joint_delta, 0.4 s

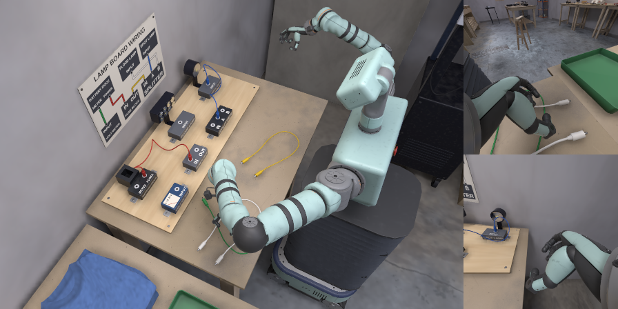R joints 9 75 26 115 103 -86 83, 470 -401 1082, 23 52 -82, 91 -41 0, 24, tips 13 14 90, 13 65 92, 5 36 62. L joints 90 85 -94 120 150 -141 -59, 345 417 960, 18 60 -78, 98 -3 20, 24, tips 13 -14 90, 14 -65 91, 5 -36 63. Torso joints 231. Base. Camera 93 855 2120, 26 -51 -82, -89 -45 0

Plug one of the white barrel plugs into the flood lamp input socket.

R500501501500502500501501t500500500i500500500m500501499 L542469335521429509448501t500500500i500500500m500500500 B500500500
